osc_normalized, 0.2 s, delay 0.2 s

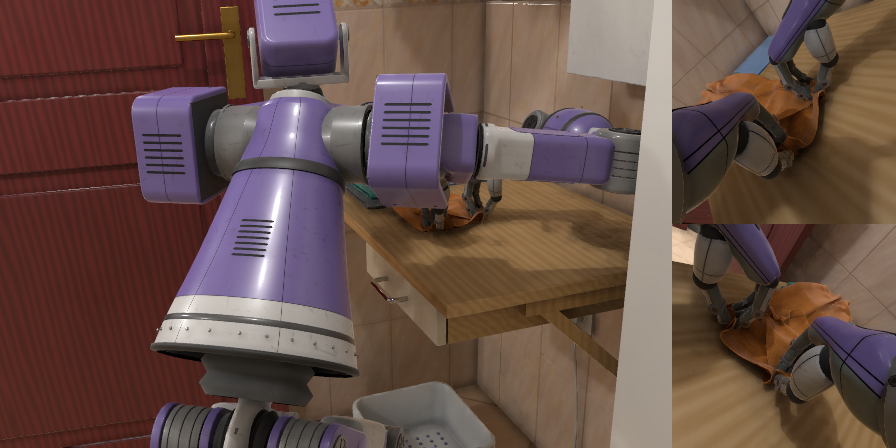R 483 -259 795, 5 9 -99, 40 91 10, 1, tips 17 43 121, 21 58 124, 4 60 124, -12 57 122. L 403 -182 795, 8 0 -100, -99 -7 -8, 0, tips 17 -44 121, 21 -59 124, 4 -58 123, -13 -58 121. Base. Camera -925 -355 1268, 91 27 -33, 27 -96 -5

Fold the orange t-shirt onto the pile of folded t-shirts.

[-0.002, 0.001, 0.008, 0.000, 0.000, 0.000, 0.99, 0.000, 0.000, 0.000, 0.003, -0.008, -0.003, -0.002, -0.008, -0.005, 0.000, 0.000, 0.000, 0.002, -0.001, -0.004, 0.000, 0.000, 0.000, 1.00, -0.004, -0.007, -0.004, -0.001, 0.011, -0.002, -0.001, 0.017, -0.006, 0.000, 0.008, 0.000, 0.000, 0.000, 0.000]
